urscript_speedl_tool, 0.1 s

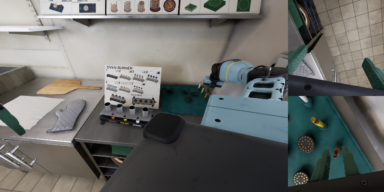R 496 439 675, 13 95 28, 91 -1 -42, 24. L -314 196 94, 0 100 0, -57 0 -82, 110. Base. Head -55 36. Camera 537, 0 59 81, 100 0 0

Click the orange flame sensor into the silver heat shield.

speedl(in_tool([-0.032, -0.007, 0.086, 0.00, 0.00, 0.00]), a=5) # right
rq_move(199) # right
speedl(in_tool([0.000, 0.000, 0.000, 0.00, 0.00, 0.00]), a=5) # left
rq_move(0) # left
set_base([0.000, 0.000, 0.00])
set_head([0.00, 0.00])
